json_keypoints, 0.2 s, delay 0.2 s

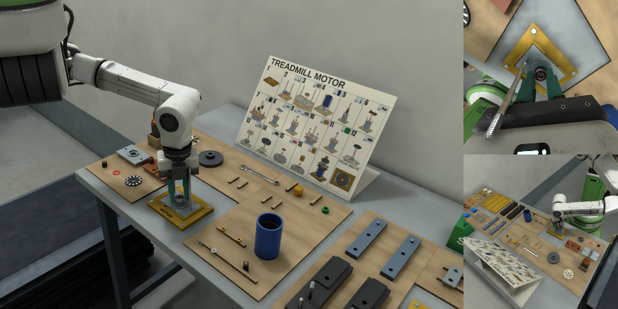R 619 1 42, 0 0 -100, 81 -58 0, 25. Base. Camera 112 -620 686, 63 56 -55, 68 -73 3
{"arm": {"points": [619.1, 1.3, 162.1, 600.9, 14.4, 42.1, 637.3, -11.7, 42.0]}, "base": [0.0, 0.0, 0.000]}

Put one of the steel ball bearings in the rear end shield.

{"arm": {"points": [620.3, 1.3, 153.1, 604.6, 12.6, 33.1, 636.0, -9.9, 33.1]}, "base": [0.1, 0.1, 0.000]}
